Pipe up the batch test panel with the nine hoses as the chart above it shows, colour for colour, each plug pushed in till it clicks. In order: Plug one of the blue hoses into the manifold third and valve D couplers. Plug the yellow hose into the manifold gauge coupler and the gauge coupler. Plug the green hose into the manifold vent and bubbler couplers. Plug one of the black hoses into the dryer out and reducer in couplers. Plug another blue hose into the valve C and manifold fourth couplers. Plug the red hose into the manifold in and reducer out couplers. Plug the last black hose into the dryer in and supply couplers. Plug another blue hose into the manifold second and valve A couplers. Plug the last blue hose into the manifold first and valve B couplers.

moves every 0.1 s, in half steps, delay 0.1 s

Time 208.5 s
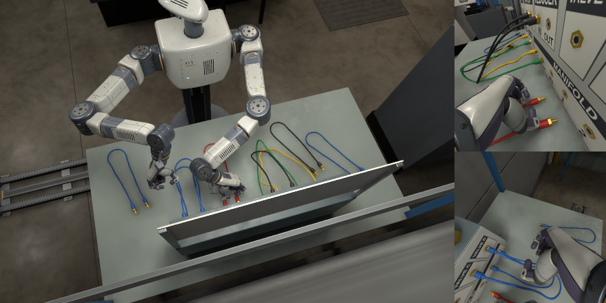C567 R455784336549581468413541471014t517526606i517568607m506543574r490540566l478539559e382757390 L517831339515589457406500466014t517474606i517432607m506457574r490460566l479460559e539775411

L512536497e502528506
L500520500
hold
hold
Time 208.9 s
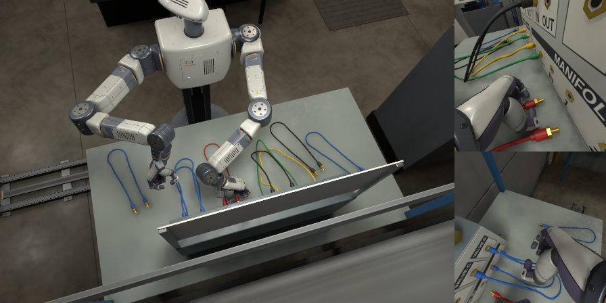C567 R455784336549581468413541471014t517526606i517568607m506543574r490540566l478539559e381757390 L522838338516589457406500465014t517474606i517432607m506457574r490460566l479460559e540781412

hold
Lt500495501i500504501
hold
Li501505500
Lt499502500i500505500
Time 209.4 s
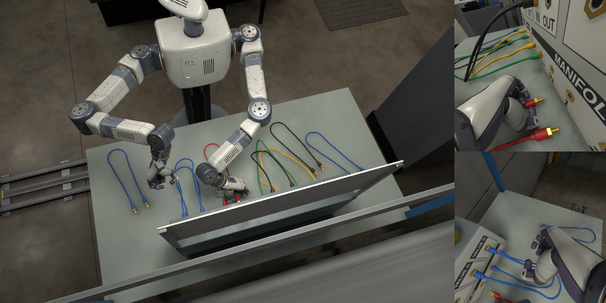C567 R455784336549581468413541471014t517526606i517568607m506543574r490540566l478539559e381757390 L522838338516589457406500465010t518471607i517435608m506457574r490460566l479460559e540781412

Li501505500
Li500505500
Li500505500
Li500505500
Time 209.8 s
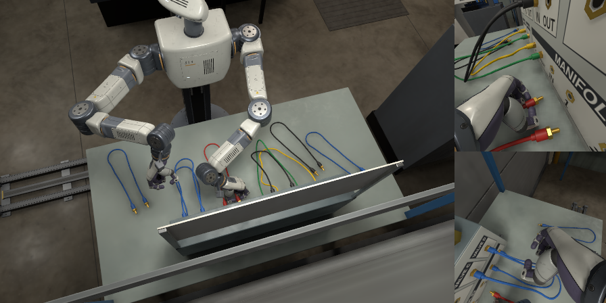C567 R455784336549581468413541471014t517526606i517568607m506543574r490540566l478539559e381757390 L522838338516589457406500465008t518472606i518440608m506456574r490460566l479460559e540781412

Li501505500
Lt500497499i501503498
Lt501488495i502510493m500500498r500500498l500500499
Lt502479491i503516488m500500497r500500497l500500497
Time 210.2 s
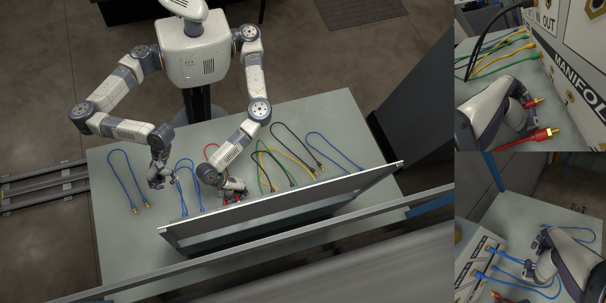C567 R455784336549581468413541471014t517526606i517568607m506543574r490540566l478539559e381757390 L522838338516589457406500465007t518472606i519444608m506457574r490460566l479460559e540781412

Lt502479489i504518487m500500497
Lt502479488i505521486m500500497r500500497
Lt502480489m500500497r500500497l501499498
Lm500500497l501499498
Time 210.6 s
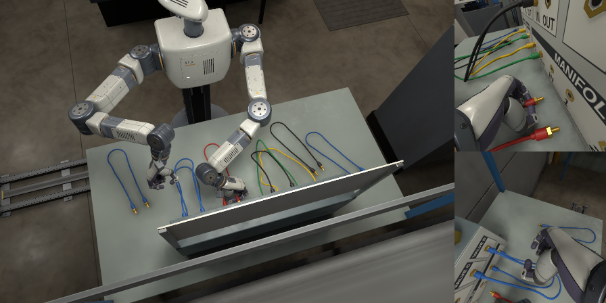C567 R455784336549581468413541471014t517526606i517568607m506543574r490540566l478539559e381757390 L521838338516589457406500465002t518467606i519444607m506456571r490460563l479460556e540781412

Lm500500497r500500497l500499498
R508500500501500502500 L501498502
R546500499498504509500e549476482 L502464506m500500497r500499497l500500498
R589500499497508518500e596444472 L505428511497500503500t502482489i505521485m500500497
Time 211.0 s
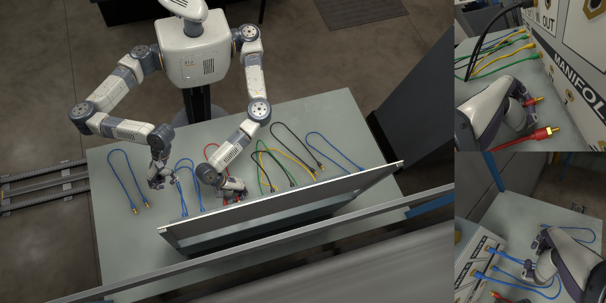C567 R455784336549581468413541471014t517526606i517568607m506543574r490540566l478539559e382757390 L521838338516589457406500465002t518467606i518443608m506456567r490460560l479459554e540780412

R611498503494510523500e626422476 L513414530490498509500t501486492i504518488r499499498l500499498e563444509
R614498505495512524500e637420490 L521420552484494517500t501489493i504517489m500499498r499499498l500499498e585428519
R609498504494512523500e646428502 L523424564481494520500t500491495i503515491m500499498e592414530
R606498501494510523500e648456507 L519428567481494520500t501488493i504517489r500499499e583406541
